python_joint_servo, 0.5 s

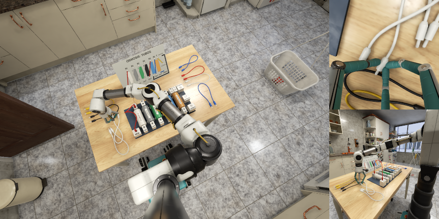R joints 78 -6 -102 54 -100 72 161, 545 182 14, 7 -1 -100, 12 99 0, 8, tips 0 -15 198, 5 7 197, -5 7 196. Torso joints 382. Base. Camera 47 -27 1121, 32 -16 -93, -44 -90 0
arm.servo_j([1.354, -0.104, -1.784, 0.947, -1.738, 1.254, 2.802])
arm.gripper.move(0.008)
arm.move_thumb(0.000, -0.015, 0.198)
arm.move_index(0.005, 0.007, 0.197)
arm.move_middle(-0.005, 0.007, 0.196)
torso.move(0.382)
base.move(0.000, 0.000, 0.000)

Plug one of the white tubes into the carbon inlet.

arm.gripper.move(0.000)
arm.move_thumb(0.000, -0.003, 0.195)
arm.move_index(-0.001, -0.001, 0.193)
arm.move_middle(0.002, -0.001, 0.194)
